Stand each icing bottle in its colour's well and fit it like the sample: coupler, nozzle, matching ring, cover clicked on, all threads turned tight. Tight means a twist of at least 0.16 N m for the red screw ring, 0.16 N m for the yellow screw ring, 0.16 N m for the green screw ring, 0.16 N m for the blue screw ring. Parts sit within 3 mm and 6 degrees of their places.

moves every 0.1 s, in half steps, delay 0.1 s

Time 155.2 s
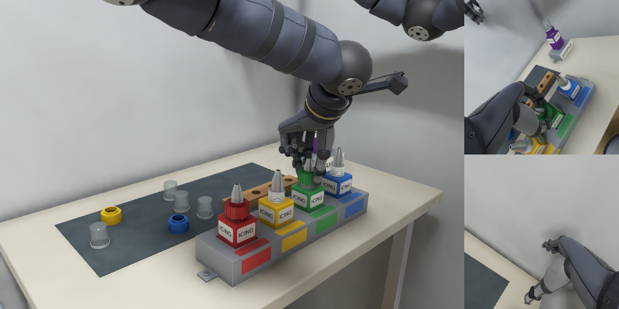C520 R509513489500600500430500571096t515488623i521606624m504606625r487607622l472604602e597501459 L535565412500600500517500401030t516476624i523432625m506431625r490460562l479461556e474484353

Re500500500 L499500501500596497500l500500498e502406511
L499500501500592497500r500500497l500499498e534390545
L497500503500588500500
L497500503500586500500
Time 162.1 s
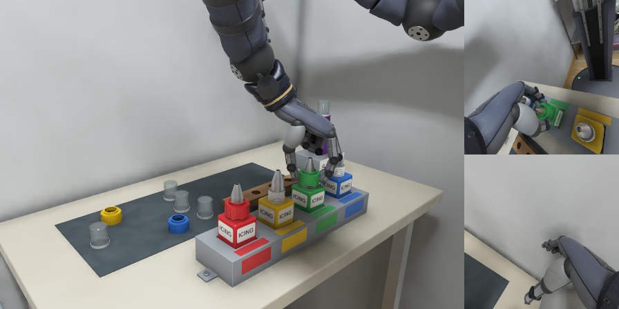C520 R509513489500600500430500571096t515488623i521606624m504606625r487607622l472604602e597501459 L535566412500600500400500510031t515476624i524431625m506431625r490457556l478458551e489460370

L499500501499548501500i499508498
L500500500t499486497i499507499m500507498
Lt499488497i499506499
Lt499489498
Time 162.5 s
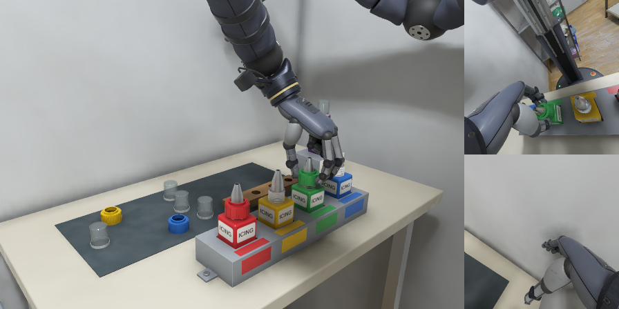C520 R509514489500600500430500571096t515488623i521606624m504606625r487607622l472604602e598501459 L535566412500600500412500548030t515476624i524431625m506430625r490457556l478458551e490469372

Lt500492499i499504499m500504499
L500500500500498500500t500498500i500501500m500501500
L500500500500496500500t500501500i500499500m500499500e492506494
L500500500500494500500t500502500i500497500m500498500
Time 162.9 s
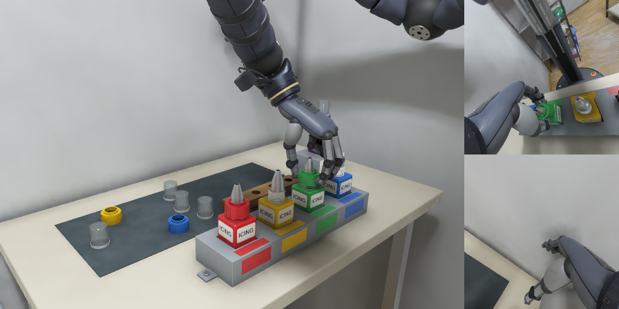C520 R509513489500600500430500571096t515488623i521606624m504606625r487607622l472604602e598501459 L535566412500600500412500547031t515477624i524431626m506430626r490457556l478458551e490469372

L500500500500480500500t500503500i500496500m500497500
L500500500500440500500t500505500i500494500m500495500r500501501l500500501
L501500499501406499500r500502503
L500500497503392500500r500503505l501502505
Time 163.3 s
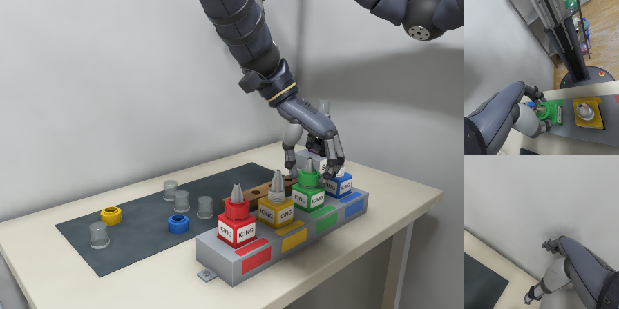C520 R509514489500600500430500571096t515488623i521606624m504606625r487607622l472604602e598501459 L535566412500600499404500527039t515480625i524426626m506426626r490457556l478458551e486469368

L500498497500390500500r500502506l500501503
L501498499500390500500l501502506
L503498500501392499500i499500500
L504498502501392499500r500500502l501501504e528460521
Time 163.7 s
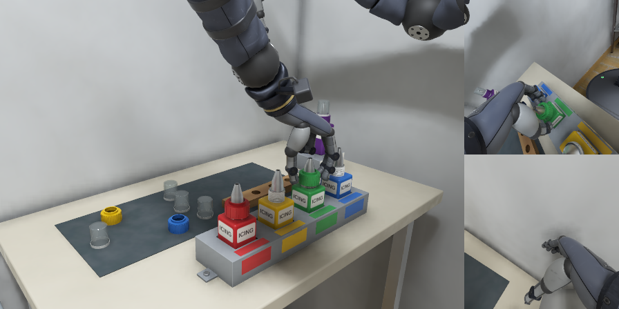C520 R509513489500600500430500571096t515488623i521606624m504606625r487607622l472604602e598501459 L535566412500600499415500448044t515483624i524424626m506424626r490460562l478460556e481458362

L501500504503390500500r500500502l500500502e515496516
L499502501501390501500r500500502e487544498
L497502497499392501500r500500502e472592485
L499500499499392501500e472638476
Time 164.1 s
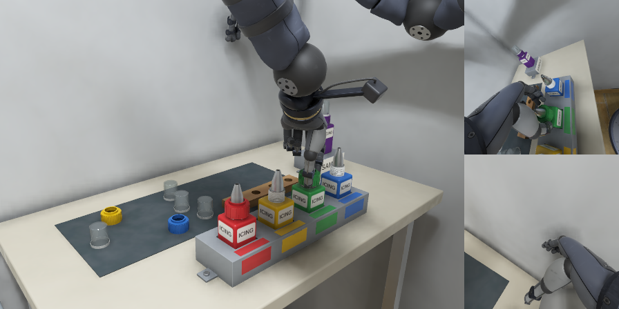C520 R510514489500600500430500571096t515488623i521606624m504606625r487607622l472604602e598501459 L536566413501600501481501402044t515483624i523423626m506424626r490460565l479461559e483458364

L500502500499392501500e493652484
L500502500499390501500
L501502501499390501500
L504500504500390503500e561574536
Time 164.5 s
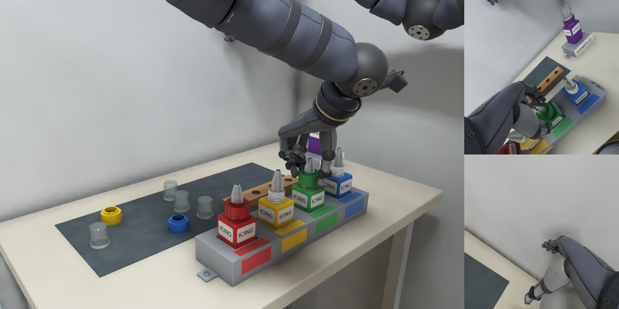C520 R509514489500600500430500571096t515488623i521606624m504606625r487607622l472604602e598501459 L535566412501600500558499419044t515483624i523423626m506424626r490460566l479461560e482485362

L503500503501404501500
L501500501501446501500
L499500501500482500500
L499500501
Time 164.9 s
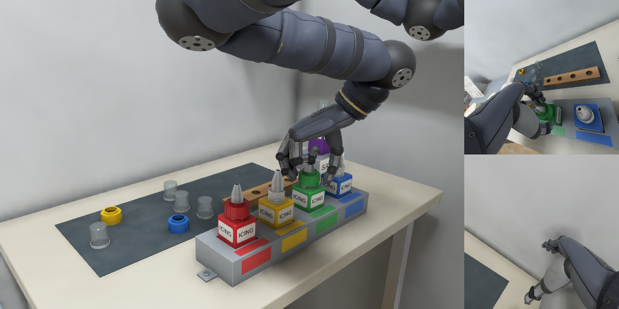C520 R509514489500600500430500571096t515488623i521606624m504606625r487607622l472604602e598501459 L536566412500600500595500470044t515483624i523424626m506424626r490460566l479461560e492498367

hold
hold
hold
L501500501
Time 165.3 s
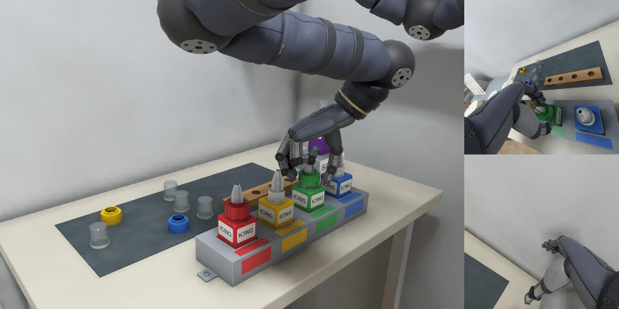C520 R509513489500600500430500571096t515488623i521606624m504606625r487607622l472604602e598501459 L535566412500600500596500472044t515483624i523424626m506424626r490460566l479461560e492498367

L501500501
hold
hold
L500500500500502500500t500498500i500502500m500503500
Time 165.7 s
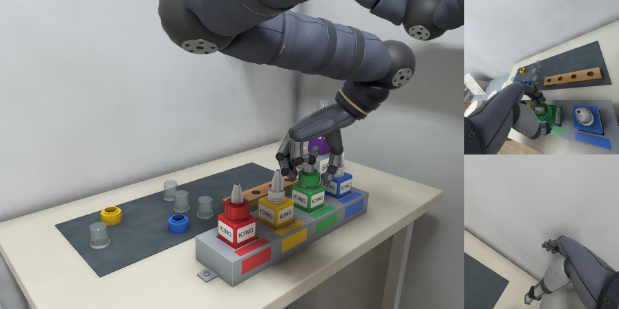C520 R509513489500600500430500571096t515488623i521606624m504606625r487607622l472604602e598501459 L536566412500600500596500471044t515483624i523424626m506424626r490460566l479461560e492498367

L500500500500504500500t500495500i500506500m500506500
Lt500495500
L499500499500502500500t500495500i500506500m500506500
L500500500500504500500t500496500i500506500m500501500
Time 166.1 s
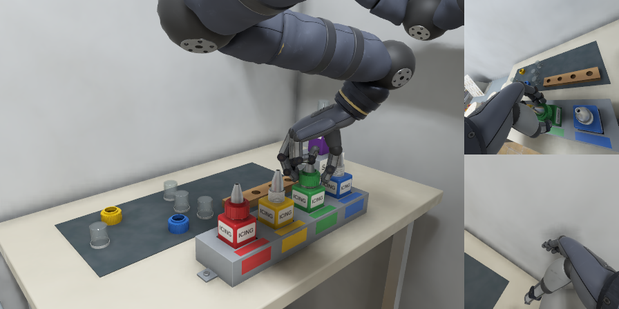C520 R509513489500600500430500571096t515488623i521606624m504606625r487607622l472604602e598501459 L535566413500600500595500470035t515479625i523429626m506428626r490460566l479461560e492498367

L500500500500514500500t500501500i500506500m500500499
L500500500500548500500t500498500i500501500m500503499e473464492
L500500500500582500500t501491498i500503499m500507498r500500499l500500499
L500500497500596500500t501484497i499505498m500509498r500500497l501500497e442464456
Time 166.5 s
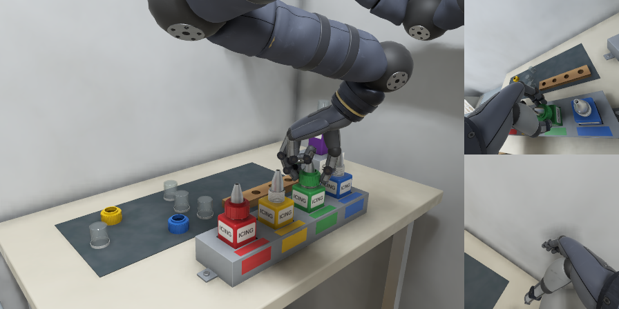C520 R509513489500600500430500571096t515488623i521606624m504606625r487607622l472604602e598501459 L535566413500600500585500447033t515478625i524432626m506430625r490460566l479461560e490495366

L499500496499600499500t500483496i499507498e436488431
L499498496500600500500t499483496i499507498m500508498r500500497
L499500499501600499500t499482495i499508498m500509497r500500497l501500497
L500500500501602499500e463430466
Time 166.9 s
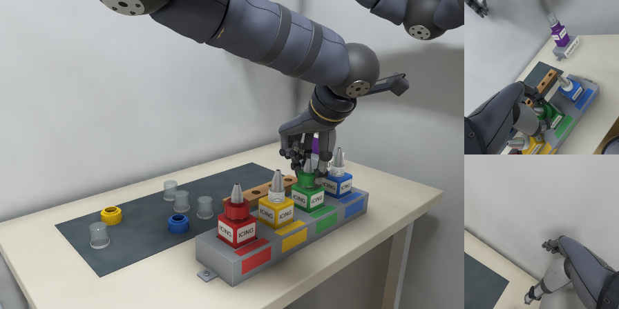C520 R509513489500600500430500571096t515488623i521606624m504606625r487607622l472604602e598501459 L535566412499600500526500403030t517476624i523432625m506431625r490460563l479461557e477488355

L497500500500600500500r500500497
L497500500499596499500r500500497l500500498e501406516
L499500501500594497500e534390548
L497500503501590499500
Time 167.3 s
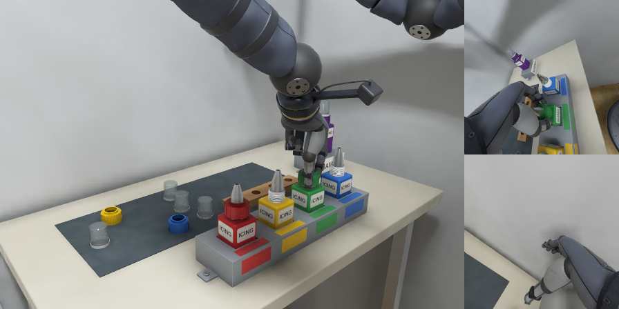C520 R509513489500600500430500571096t515488623i521606624m504606625r487607622l472604602e598500459 L536567412500600500454500411029t517476624i523432625m506431625r490460559l479461554e473471352

L497498503500586500500t498482495r500499498l500499498
L497498506500574500500e559454554
L498498504500564500500e533492532
L497500500497558500500e521508522
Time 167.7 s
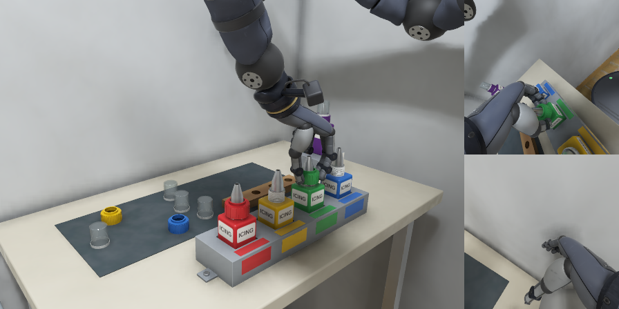C520 R510513489500600500430500571096t515488623i521606624m504606625r487607622l472604602e597501459 L535566412500600501412501453029t516476624i523433625m506431625r490460557l479460552e485454365

L499500499499568499500r499498499l500499499e516522520
L501500501500586500500t498484496e511542517
L501500501500598500500t498486496i499507498m500509497e508564517
L499500501499600501500r500499499l500499500e512576519
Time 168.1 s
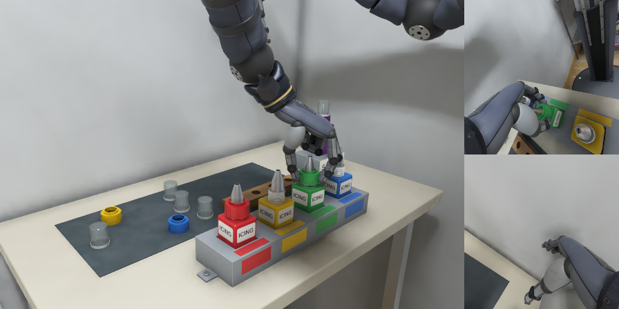C520 R509514489500600500430500571096t515488623i521606624m504606625r487607622l472604602e598501459 L535566412501600500400501509029t515476624i523433625m506431625r490458556l478459551e489459370

L499500501501570501500t499484496e511556514
L499500501501528501500t499482495i499507498m500510496
L500500500500506500500
hold
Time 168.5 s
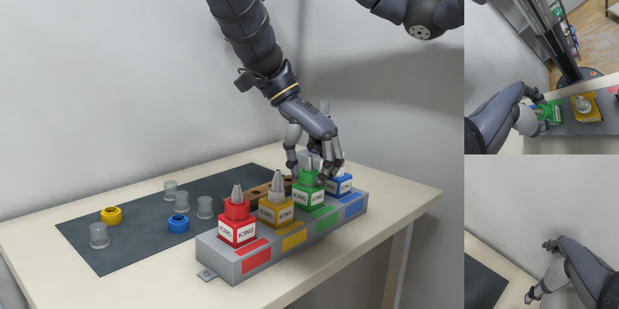C520 R509513489500600500430500571096t515488623i521606624m504606625r487607622l472604602e598500459 L535566412500600500412500548029t515476624i523433625m506431625r490457556l478458551e490469372

Lt500482496
Lt500484496m500509497
L501500501500498500500t500493499i500503500m500504499
L501500501501496501500t500501500i500499500m500499500e494504497
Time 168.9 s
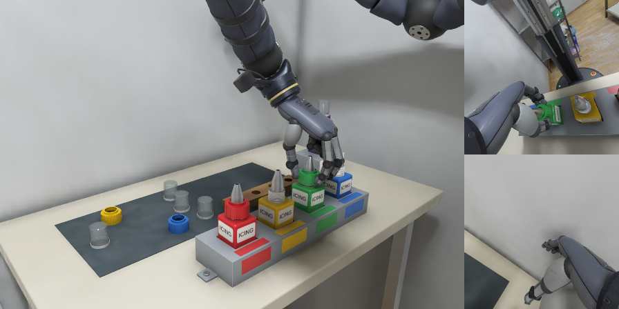C520 R509513489500600500430500571096t515488623i521606624m504606625r487607622l472604602e598501459 L535567412500600500412500548029t514476624i523433625m507431625r490457556l478458551e490470372

Re500502500 L500500500501494501500t500502500i500498500m500498500e489510491
L500500500500492500500t500503500i500497500m500497500e485514487
L500502500500462500500t500504500i500496500m500497500e463520466
L499502499500420500500t500505500i500494500m500496500r500501502l500501501e434518433
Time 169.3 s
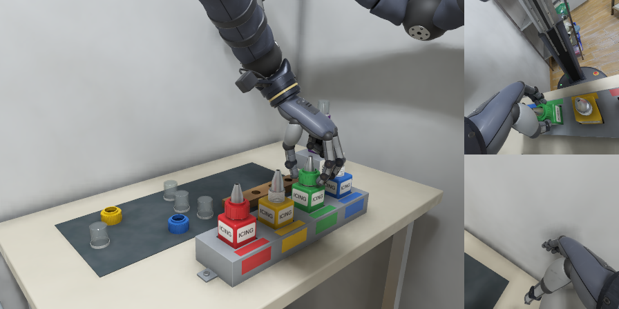C520 R509513489500600500430500571096t515488623i521606624m504606625r487607622l472604602e598501459 L535567412500600500409500541035t515479624i524430625m507428625r490457556l478458551e488471370

L499500499501396499500t500503500i500494500r500502506l501502505
L500498497501392499500r500501504l500502504
L503498497500394500500i500498500m500499500r500502504l501502504
L507498502500394500500r500501505l500501504
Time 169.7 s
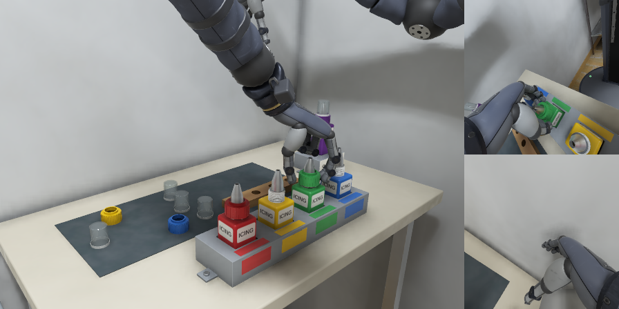C520 R509514489500600500430500571096t515488623i521606624m504606625r487607622l472604602e598500459 L535567412500600500406500467044t514483624i524424625m507424625r490459560l478460555e477469359

L504498502501412499500l501501504
L499498501501438499500r500499503l500500503e537452528
L496500501501454501500r500500502e518482513
L496500498500460503500r500500501
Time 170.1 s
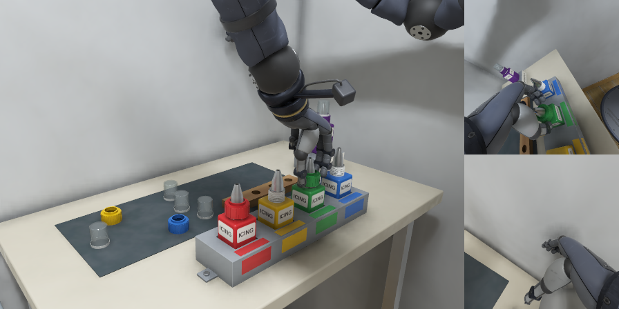C520 R510514489500600500430500571096t515488623i521606624m504606625r487607622l472604602e598501459 L536567412501600500439501420044t514483624i524423625m507424625r490460565l478461559e484453364

L499500499500460500500e511498509
L504500502500452500500e500512503
L504500504500426500500e486540497
L501500501500402500500e472580488
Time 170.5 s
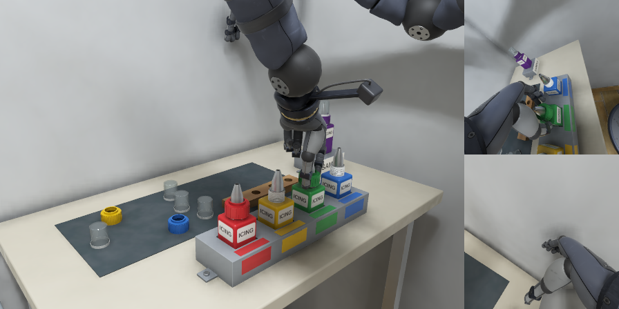C520 R509513489500600500430500571096t515488623i521606624m504606625r487607622l472604602e598501459 L536566413500600500472500404044t514483624i524423625m507424625r490460566l478461559e486453366

Re500502500 L500502497500392500500e468624481
L497500497500392500500e484650480
L496500498499390501500
L499502501499390501500
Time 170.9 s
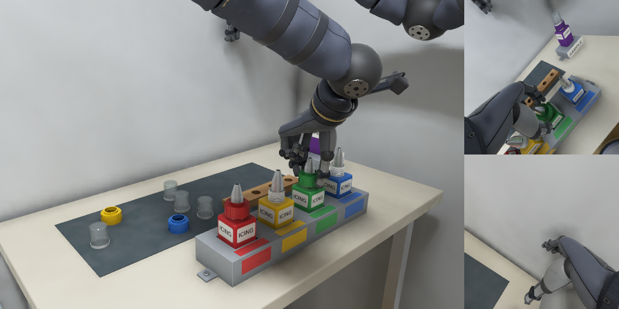C520 R509513489500600500430500571096t515488623i521606624m504606625r487607622l472604602e598501459 L535566412501600500549499413044t514483624i524423625m507424625r490460566l478461559e481477363

L504500504501390501500
L504500504501404501500e554564526
L501500501501444501500
hold
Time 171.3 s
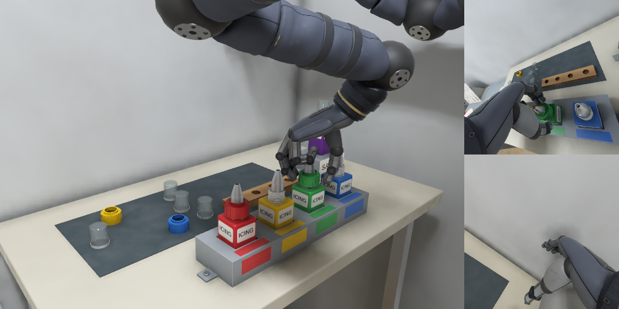C520 R510513489500600500430500571096t515488623i521606624m504606625r487607622l472604602e598501459 L536566412500600500595500468044t514483624i524423625m507424625r490460566l478461559e491495367

hold
L500500500500500500500
hold
Lt501495500i500505500m500505500
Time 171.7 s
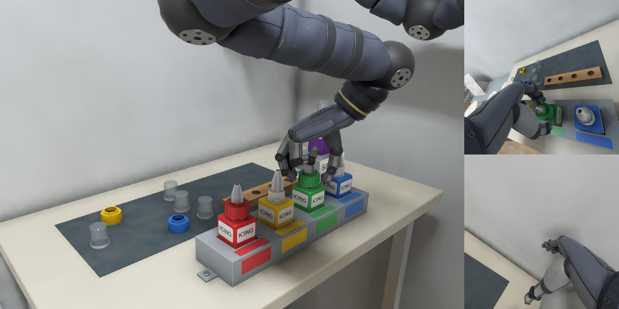C520 R509513489500600500430500571096t515488623i521606624m504606625r487607622l472604602e598501459 L535566412500600500596500471044t514483624i524423625m507424625r490460566l478461559e492496368

L501500501500502500500
L500500500500504500500m500505500
Lt500496500i500505500m500505500
L500500500500502500500t500496500i500505500m499500500
